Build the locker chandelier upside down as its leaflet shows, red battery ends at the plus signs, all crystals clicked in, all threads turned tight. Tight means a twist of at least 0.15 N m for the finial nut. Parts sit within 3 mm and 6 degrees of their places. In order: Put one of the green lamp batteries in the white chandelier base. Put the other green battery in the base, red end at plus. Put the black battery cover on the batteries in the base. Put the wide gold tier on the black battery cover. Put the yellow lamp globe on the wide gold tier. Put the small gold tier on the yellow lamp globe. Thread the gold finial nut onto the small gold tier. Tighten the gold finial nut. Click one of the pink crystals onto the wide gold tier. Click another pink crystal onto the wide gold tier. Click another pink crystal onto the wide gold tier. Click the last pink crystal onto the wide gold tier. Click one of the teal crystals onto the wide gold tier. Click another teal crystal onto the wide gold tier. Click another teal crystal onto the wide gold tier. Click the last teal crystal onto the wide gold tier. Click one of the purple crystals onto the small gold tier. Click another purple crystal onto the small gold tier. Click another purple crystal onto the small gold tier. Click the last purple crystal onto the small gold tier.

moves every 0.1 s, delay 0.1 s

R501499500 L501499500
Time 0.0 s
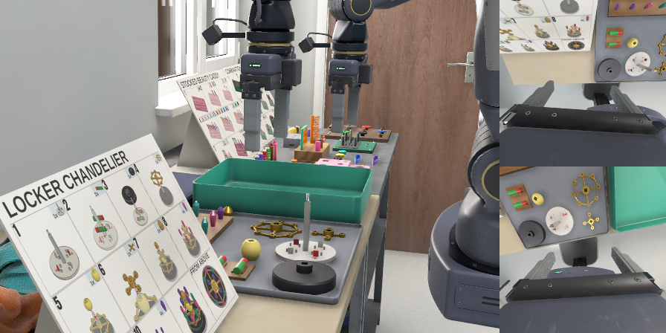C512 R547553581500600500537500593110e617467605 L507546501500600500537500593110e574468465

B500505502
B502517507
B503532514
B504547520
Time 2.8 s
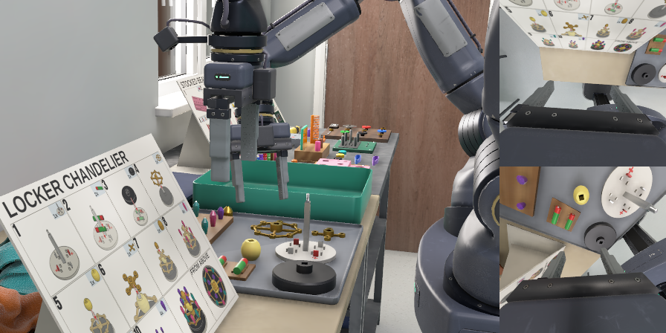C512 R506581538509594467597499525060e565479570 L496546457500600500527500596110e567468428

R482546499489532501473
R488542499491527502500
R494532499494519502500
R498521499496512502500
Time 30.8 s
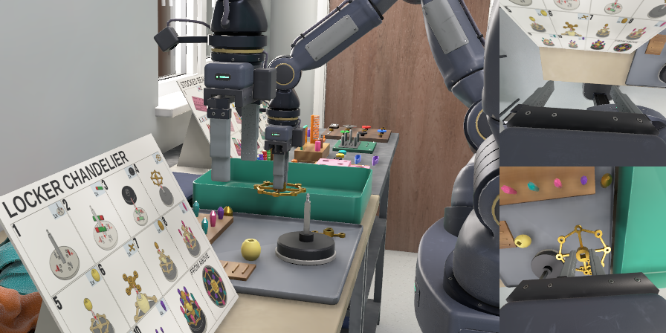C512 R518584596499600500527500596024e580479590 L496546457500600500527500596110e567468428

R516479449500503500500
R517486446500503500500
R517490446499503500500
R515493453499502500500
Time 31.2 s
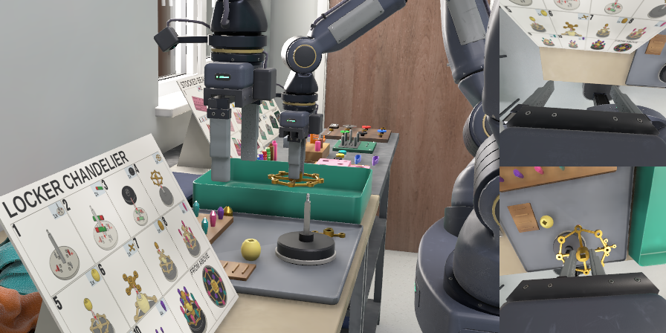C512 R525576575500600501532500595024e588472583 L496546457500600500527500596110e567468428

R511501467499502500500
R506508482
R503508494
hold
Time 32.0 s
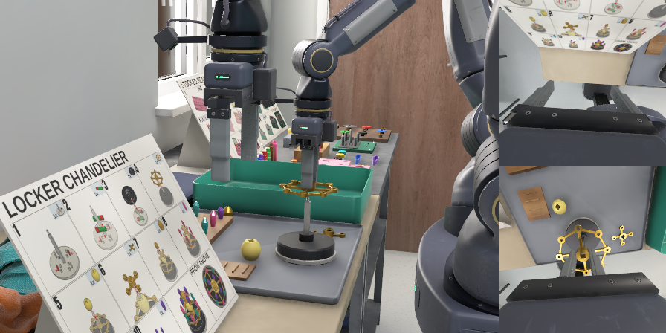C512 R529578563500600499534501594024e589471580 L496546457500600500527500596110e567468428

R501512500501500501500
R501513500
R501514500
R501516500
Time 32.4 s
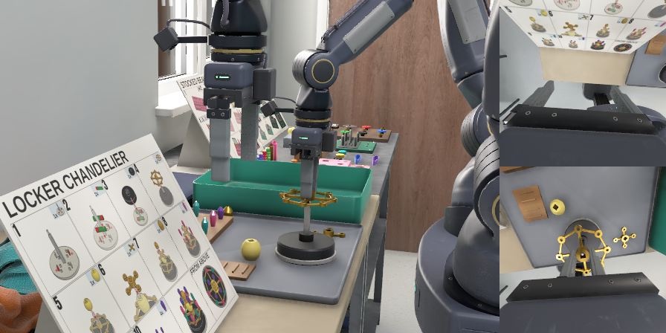C512 R529583563499600500534500594024e587472579 L496546457500600500527500596110e567468428

R501522500
R501528500
R501527500e479511504
R501521500
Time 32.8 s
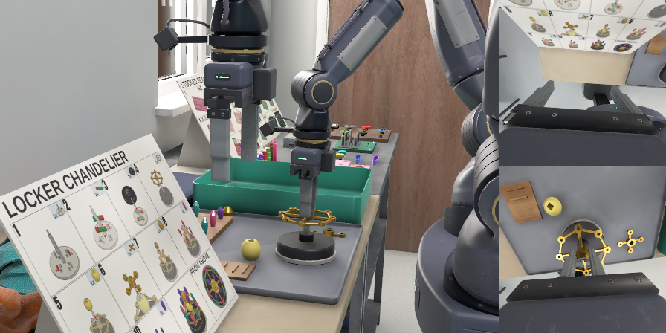C512 R529593563499600500534500594024e580474580 L496546457500600500527500596110e567468428

R501515500
R501510500
R501505500
R501501500500500500500
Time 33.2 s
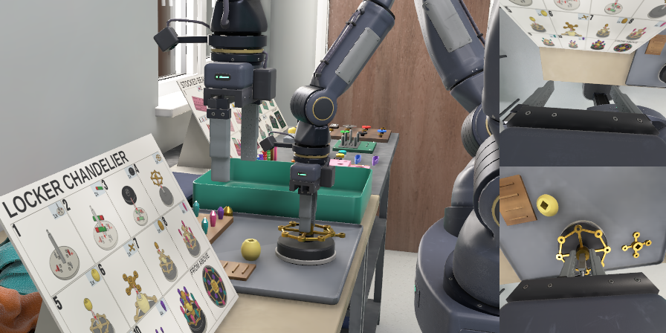C512 R529599563499600500534500594024e574477580 L496546457500600500527500596110e567468428

hold
hold
R501500500500500500510
hold
R501499500
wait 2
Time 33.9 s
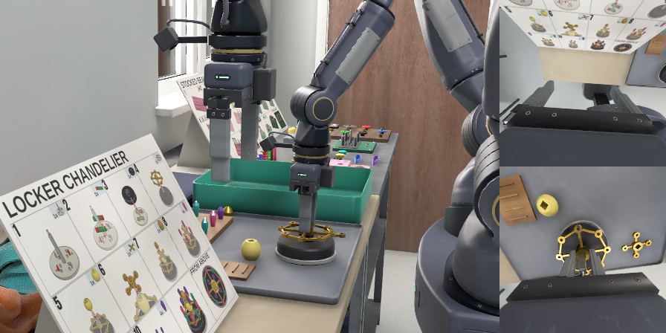C512 R529599563499600500534500594031e574477580 L496546457500600500527500596110e567468428

hold
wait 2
R501493500
R501484500
R500469500
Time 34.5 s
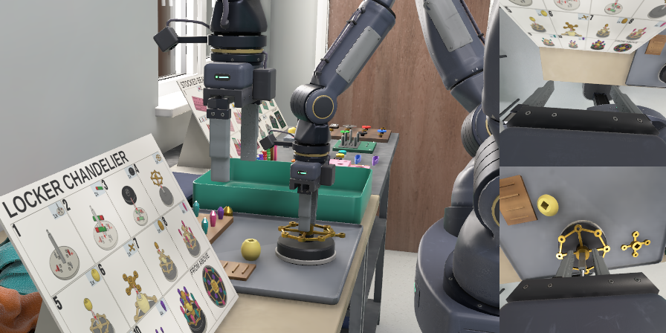C512 R529597563499600500534500594034e575477580 L496546457500600500527500596110e567468428

R499458499
R494453498500497500500
R485457496500493500512
R472483494500487499500
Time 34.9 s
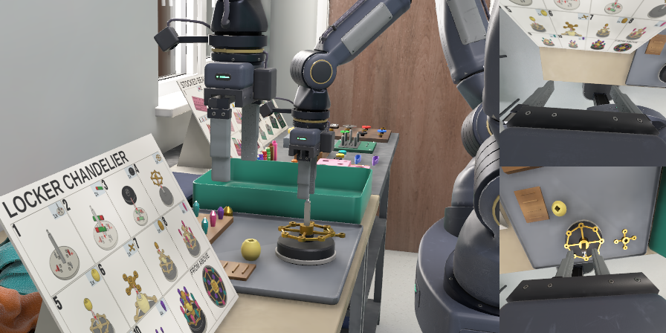C512 R527580563499600500531500595034e586472580 L497546457500600500527500596110e567468428

R461510492500481499500
R457529492500479499500
R459534492500481500500
R468538494500485500500
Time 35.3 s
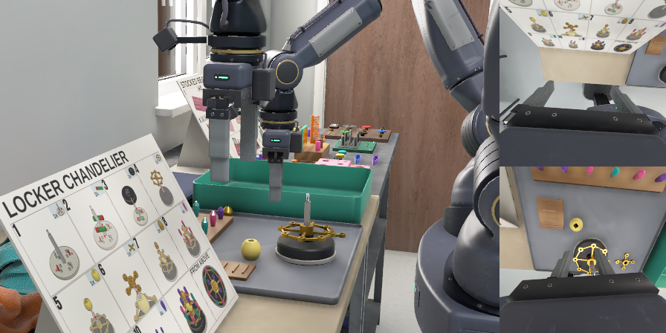C512 R512584559500600500507500600046e574477580 L496546457500600500527500596110e567468428

R476540495500488501500
R487533498500494501500
R495523499
R500510500
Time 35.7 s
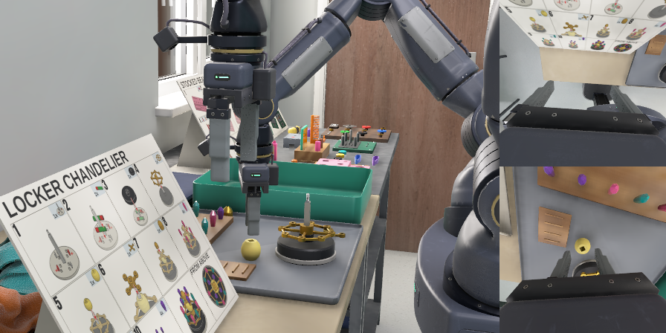C512 R503599557500600500493500600046e558487579 L496546457500600500527500596110e567468428

hold
R501500500
hold
hold
R501503500500499500500
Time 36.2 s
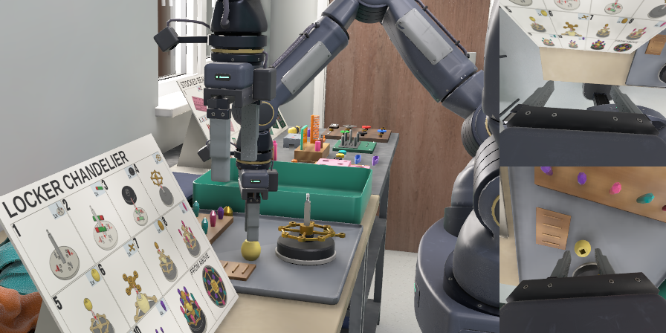C512 R503600557500600500493500600046e557489578 L496546457500600500527500596110e567468428

R501508500
R501514500
R501517500
R501515500
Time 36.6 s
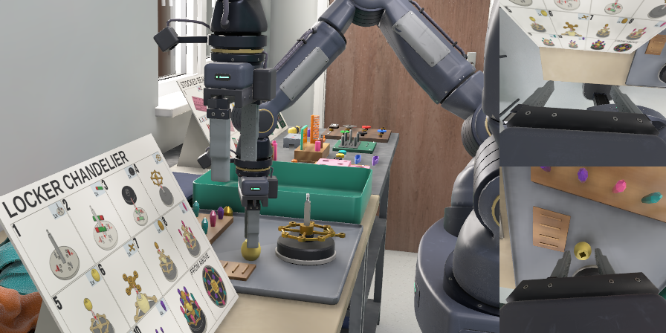C512 R503605557500600500492500600046e555490578 L496546457500600500527500596110e567468428

R501511500
hold
R501501500
hold
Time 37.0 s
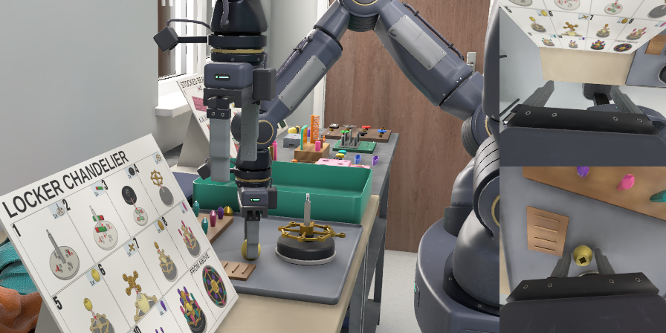C512 R503609557500600500492500600046e552493578 L496546457500600500527500596110e567468428

R501500500500500500460
R501499500500500500460
R501499500500500500460
hold
R501500500500500500462
hold
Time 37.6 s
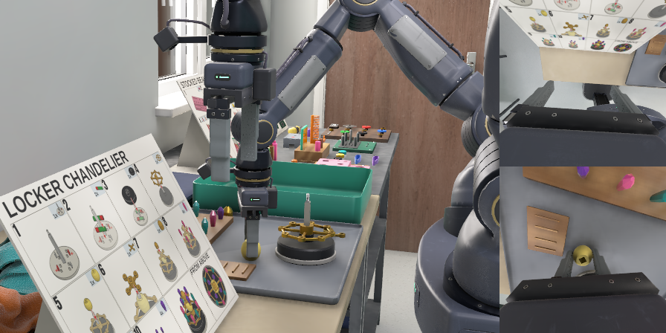C512 R503609557500600500492500600036e553493578 L496546457500600500527500596110e567468428

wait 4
R501494500
R501486500
R501473500
R501461500
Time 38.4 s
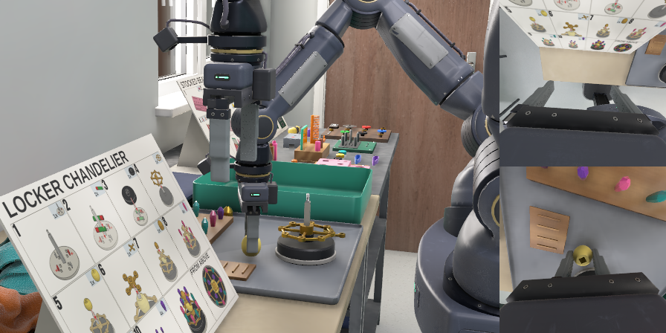C512 R503605557500600500492500600036e554491578 L496546457500600500527500596110e567468428

R503454500500502500500
R506451501500504500500
R516454503500512500500
R527459505500520500500
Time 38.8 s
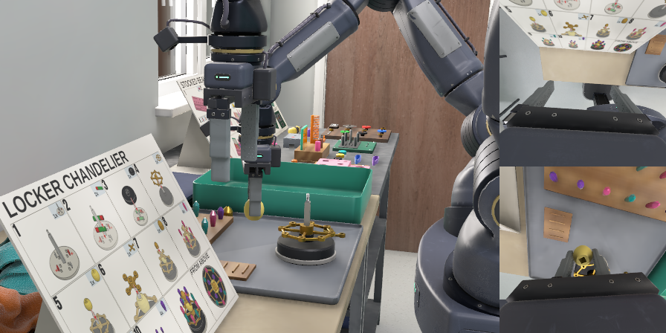C512 R505586557500600500496500600036e563483578 L496546457500600500527500596110e567468428

R538470507500528500500e541478502
R544479509500533499500e543481501
R544487509500534499500e541484499
R540492508499532500500
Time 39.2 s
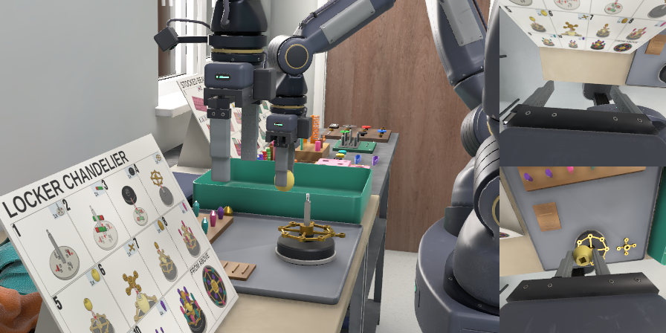C512 R520575561500600500537500593036e581474579 L496546457500600500527500596110e567468428

R528500506500522500500
R514508503500510499500
R505508500
hold
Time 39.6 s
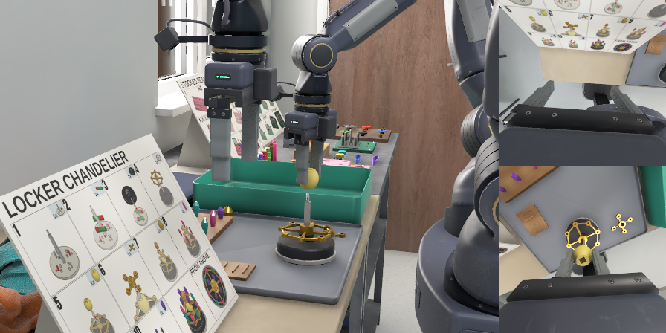C512 R529576563500600500560500580036e590470579 L496546457500600500527500596110e567468428

R501499500
hold
R501500500
R500504500500500501500
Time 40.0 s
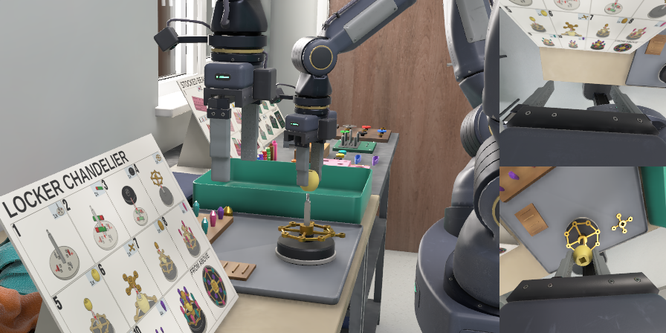C512 R529576563500600500560500580036e590470579 L496546457500600500527500596110e567468428

R500509500
R501513500
R501515500
R501517500
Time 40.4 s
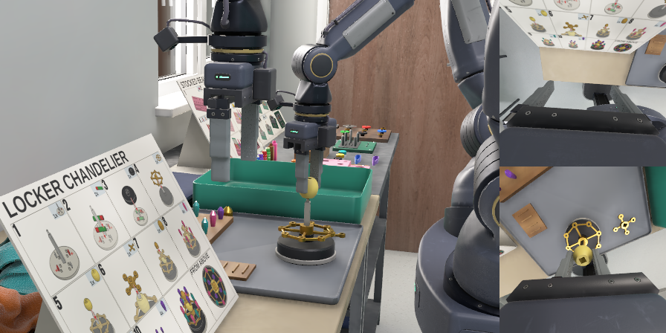C512 R529580563500600500560500580036e588471579 L496546457500600500527500596110e567468428

R501520500
R501522500
R501522500
R501518500
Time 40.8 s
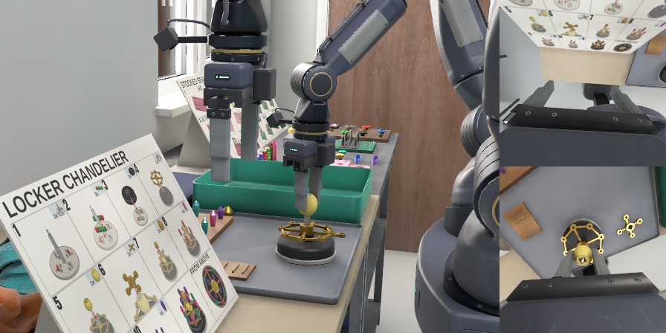C512 R529589563500600500560500580036e582473579 L496546457500600500527500596110e567468428

R501513500
R501506500
hold
hold
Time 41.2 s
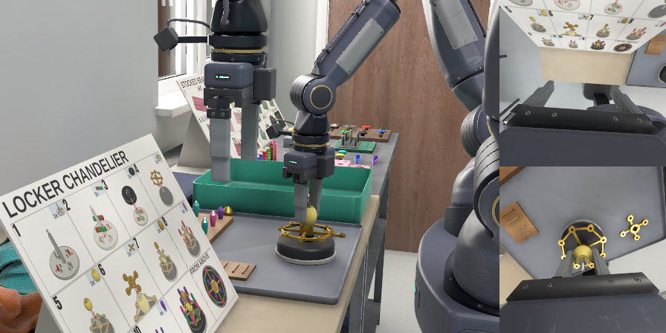C512 R529593563499600500560500580036e578475579 L496546457500600500527500596110e567468428

R501500500500500500510
hold
hold
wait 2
R501499500
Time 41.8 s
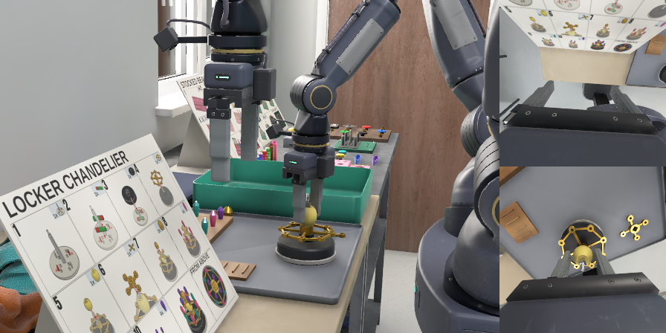C512 R529594563499600500560500580045e578475579 L496546457500600500527500596110e567468428

hold
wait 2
R501493500
R501485500
R500471500
